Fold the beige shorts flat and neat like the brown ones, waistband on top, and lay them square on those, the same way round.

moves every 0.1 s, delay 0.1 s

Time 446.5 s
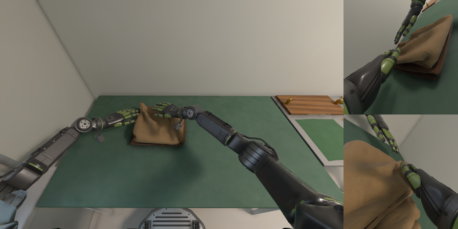C548 R487653373473595518422468553028t555604575i527643597m505650606r482645597l460622585e567606295 L434654358523595523433533433030t555396574i526357597m505347602r482355597l460377585e386603262 E500548

R501515499 L501513499
R500510498 L501508499
R501504499
L501499499
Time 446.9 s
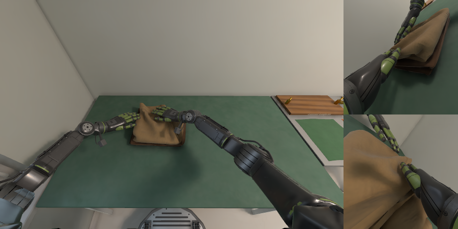C548 R487660373473595518422468553028t555604575i527643597m505650606r482645597l460622585e563608293 L434660358524595522432533434030t555396574i526357597m505347602r482355597l460377585e388606262 E500548

hold
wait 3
R501498499 L502498500
hold
L501498500
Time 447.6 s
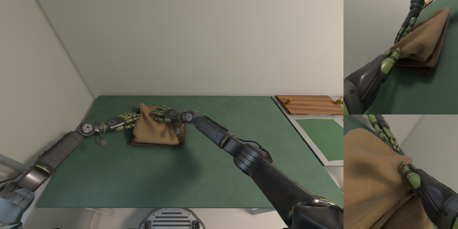C548 R487661373473595518422468553028t555604575i527643597m505650606r482645597l460622585e563608293 L434660358524595523432533434030t555396574i526357597m505347602r482355597l460377585e388606262 E500548

hold
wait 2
L501501499
L501503499
L501504499
